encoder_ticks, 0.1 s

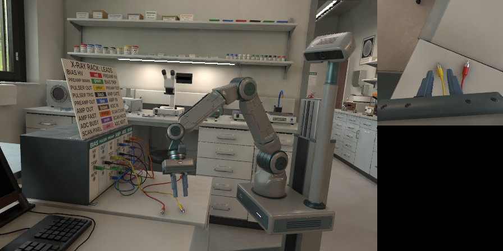R joints -11 26 3 102 33 54 -104, 536 215 60, -6 46 -89, 99 13 0, 26. Torso joints 301. Base. Camera 711 1079 439, -21 -97 -15, -98 21 6
1925,2347,2080,3205,2424,2659,860,26,301,0,0,2048

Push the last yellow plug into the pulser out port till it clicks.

1913,2362,2072,3215,2435,2640,843,26,301,0,0,2048
